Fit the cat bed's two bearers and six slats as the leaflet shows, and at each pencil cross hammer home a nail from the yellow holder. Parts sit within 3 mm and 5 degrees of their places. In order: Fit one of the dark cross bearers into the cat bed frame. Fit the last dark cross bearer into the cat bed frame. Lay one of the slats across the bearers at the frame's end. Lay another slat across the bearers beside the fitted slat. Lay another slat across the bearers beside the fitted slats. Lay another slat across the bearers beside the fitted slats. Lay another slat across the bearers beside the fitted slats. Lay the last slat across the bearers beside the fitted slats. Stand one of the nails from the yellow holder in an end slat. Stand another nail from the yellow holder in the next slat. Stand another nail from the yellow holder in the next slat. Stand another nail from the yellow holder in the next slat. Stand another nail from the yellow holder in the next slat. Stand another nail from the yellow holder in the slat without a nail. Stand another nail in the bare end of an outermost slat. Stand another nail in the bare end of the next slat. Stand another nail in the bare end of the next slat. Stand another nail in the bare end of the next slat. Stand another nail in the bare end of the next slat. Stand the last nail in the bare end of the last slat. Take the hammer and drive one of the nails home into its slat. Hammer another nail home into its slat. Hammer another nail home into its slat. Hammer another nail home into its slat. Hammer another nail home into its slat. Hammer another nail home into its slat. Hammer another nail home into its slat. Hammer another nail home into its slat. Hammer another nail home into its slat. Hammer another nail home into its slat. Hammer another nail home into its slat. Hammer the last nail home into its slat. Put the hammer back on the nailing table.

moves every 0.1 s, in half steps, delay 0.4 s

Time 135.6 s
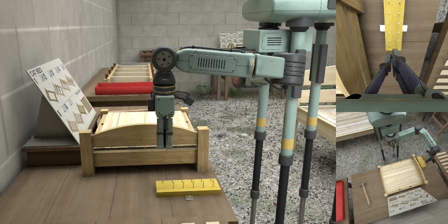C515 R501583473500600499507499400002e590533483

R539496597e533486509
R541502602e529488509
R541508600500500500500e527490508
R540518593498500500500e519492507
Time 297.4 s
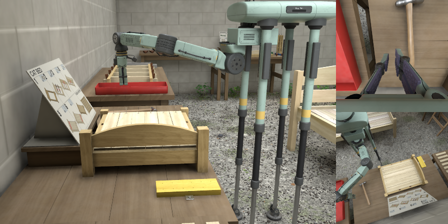C515 R439582711503600499508499400016e501526647

R587516447503484496500e548486413
R583526450501486496500e545494424
R569536458501490496500e538504437
R551538470501492496500
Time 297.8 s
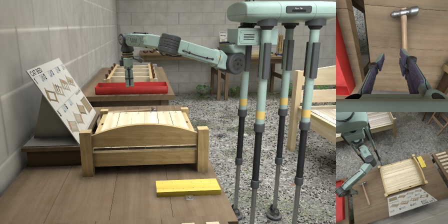C515 R450583704503600499514499401043e505525637

R531528481
R514516490
R505506497
hold
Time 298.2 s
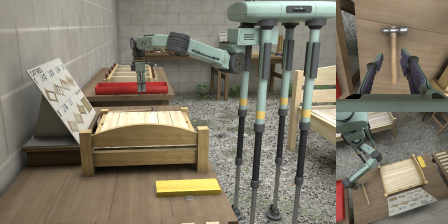C515 R466589695504600501523500403045e515523621

hold
R496516501
R490534500
R484558501500498500500
R480570501e485534506
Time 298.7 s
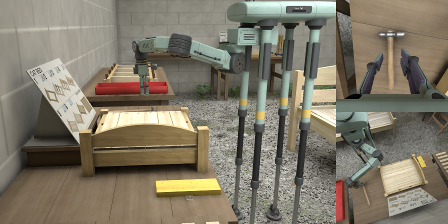C515 R469592693505600501524500403045e517525618

R482572501e485534508
R484564499e487530508
R490554500e491528503
R496546501e493522503
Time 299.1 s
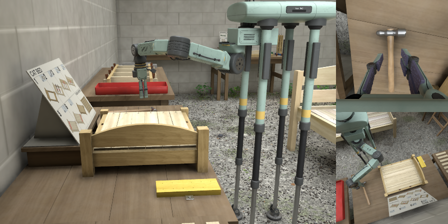C515 R467598693505600501525500403045e515529618

R500538500
R500534500
R500520500
hold
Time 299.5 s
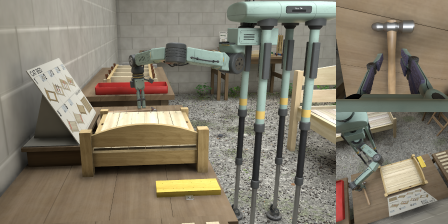C515 R464612693506600501525500403045e512535620

hold
R500500498500498500460
R500500500500498500460
R500500500500500500460
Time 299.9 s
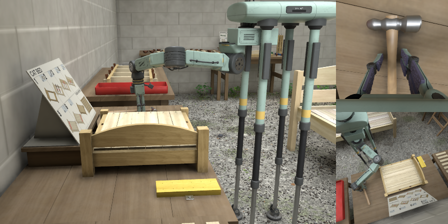C515 R464619693505600501525500403045e511539620

R500500500500500500460
R500500500500500500465
hold
hold
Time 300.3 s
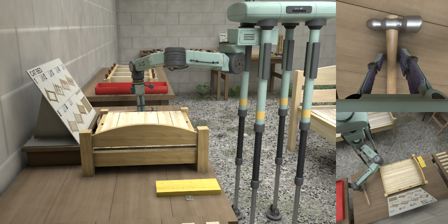C515 R464619693505600501526500403039e511539620

hold
hold
hold
hold
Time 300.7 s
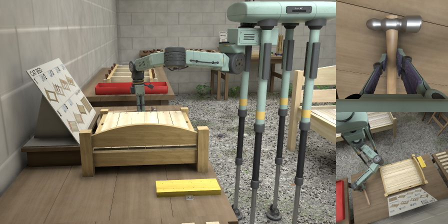C515 R464619693505600501526500403023e511539620

hold
R500484500
R500466500
R500444498
R501432496500502500500e511462496
R502436490500508500500e511466496
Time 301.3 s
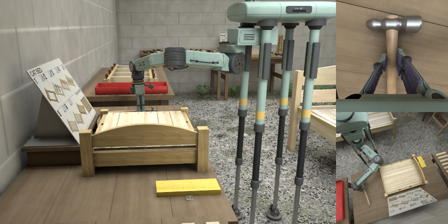C515 R464619693505600501526500403022e511539620

R503448484500518500500e514474490
R501456478500534500500e517482484
R501456470500546502500e519484481
R504456464502552502500e522490475
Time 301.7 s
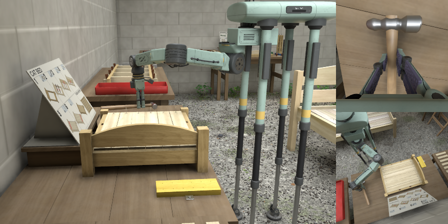C515 R464609693505600501525500403022e513534619

R505456458502554502500e527490472
R505456456500558502500e529490470
R505458454500556502500e526494474
R508460451500556502500e531496469
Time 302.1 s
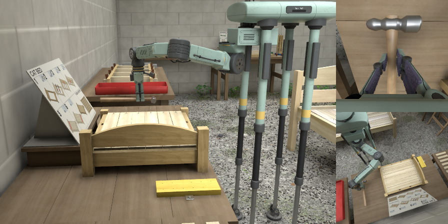C515 R464600688503600500503500400022e516530616

R511464445500556500500e534500467
R511466443498558498500e531496472
R511470441495556495500e526494480
R514474437491556493500e523492483
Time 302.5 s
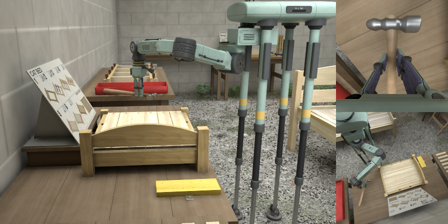C515 R465591680501600500463500407022e522528610

R516476436489554490500e523490485
R517478430487554490500
R518482428487554490500
R520482426487556490500
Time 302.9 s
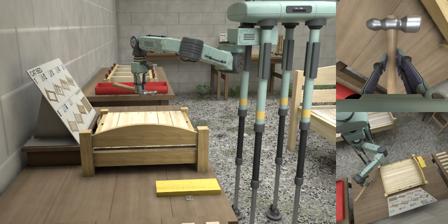C515 R468585668502600498429500430022e529528603

R520482426487556490500e534492479
R520482426489554490500e535488481
R518484424489554490500e542484480
R520484424487556490500e549468484
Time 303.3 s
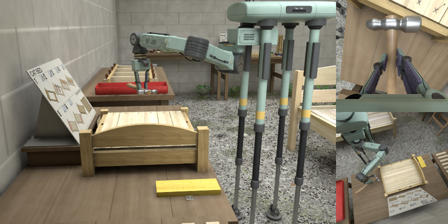C515 R471581654506599490407501463022e535527600

R522484425487556490500e553462486
R524484425487556490500e555474483
R524486423487552490500e554488480
R533486408479544482500e547484487
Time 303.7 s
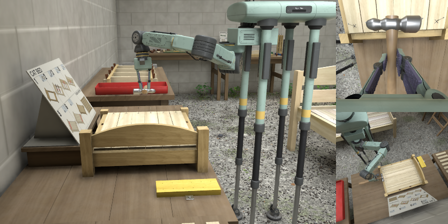C515 R475578638506598480400507502022e542526595

R542486389468536475500e541472496
R549488380460530469500e540466500
R551488381458528469500e540466502
R553490381460528469500e546470501
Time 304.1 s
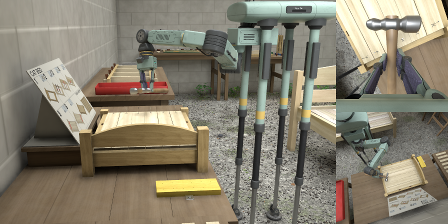C515 R480575623503595471410516540022e554521591

R556490379460528469500e552490492
R555490381460528469500e555508484
R553490383460528469500e557516483
R553490381458530469500e567516484
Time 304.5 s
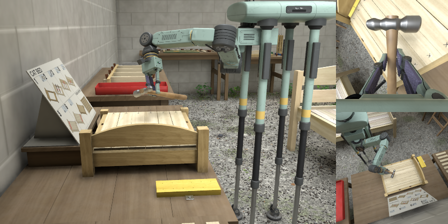C515 R490574599512584447427544553022e563516591

R555492381458530469500e575518486
R555494385460528471500e581522489
R553498393464524474500e576512496
R556504404469516479500e564502502
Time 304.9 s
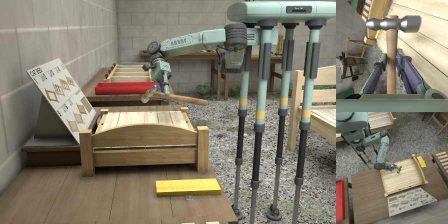C515 R501572574515563424451572550022e574516588

R559508410474508484500e559516499
R560512416476504486500e553524498
R560516416478504486500
R559516420478504486500
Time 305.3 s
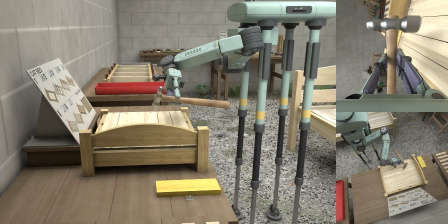C515 R512571551509537408478591535022e590519586

R556514428480502489500
R546512442483502491500
R531508460489502494500
R515502480
